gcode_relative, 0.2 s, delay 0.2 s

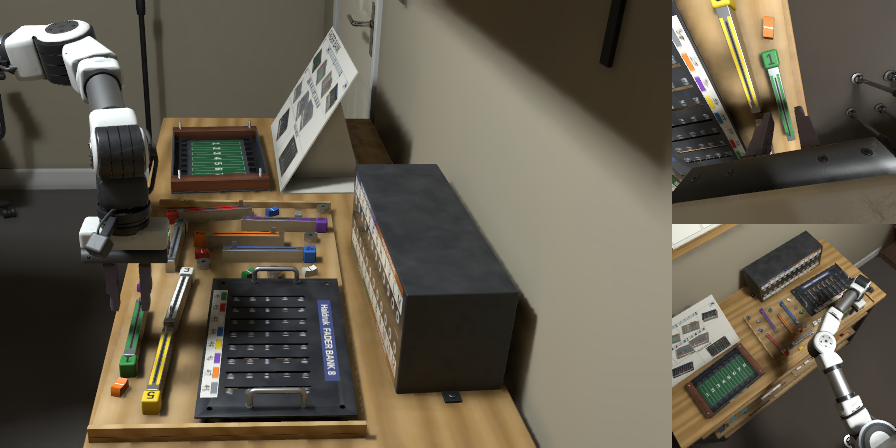R 753 -366 882, -1 1 -100, -99 -11 1, 30. Base. Camera 1013 -1263 1462, 2 89 -45, 100 0 5

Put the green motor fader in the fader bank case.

G91 G1 X-0.2 Y0.1 Z-0.3 A-0.1 B-0.3 C0.1 S30.1
